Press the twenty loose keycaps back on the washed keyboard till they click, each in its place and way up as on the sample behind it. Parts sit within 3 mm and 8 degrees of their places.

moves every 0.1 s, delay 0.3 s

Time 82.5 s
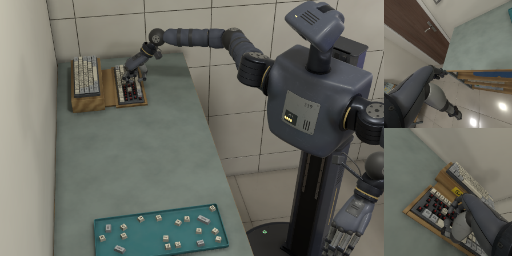C537 R439808724500600500404500472008t518530607i518563608m507543570r490540562l478540555e541754727 L593765477500600500567500574096t515512623i521394624m504394625r487393622l472396602e686741505

R501499446499494500500r500500502
R501500446499494500500r500500502
R501501446500494500500e484499497
R501500446500494500500
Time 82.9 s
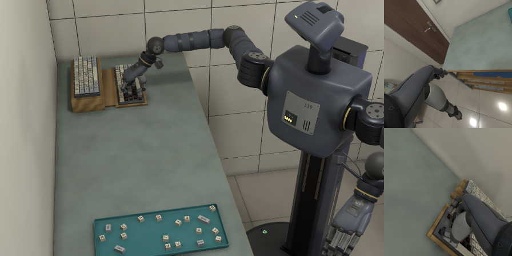C537 R440807697500600500407500463009t518530607i518564608m507544574r490540565l479539559e538752727 L593765477500600500567500574096t515512623i521394624m504394625r487393622l472396602e686741505

R502500446500494500500
R502500446500493500500
R501500446499493500500e471499490
R501500446499494500500e469500488
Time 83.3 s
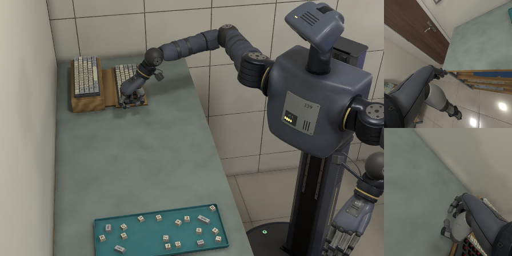C537 R440807677500600500410500456009t518530607i518564608m507544574r490540566l479539559e530750725 L593765477500600500567500574096t515512623i521394624m504394625r487393622l472396602e686742505

R501499446500494500500e467498486
R502500447500494500500
R502499446499494500500
R502500446500494500500
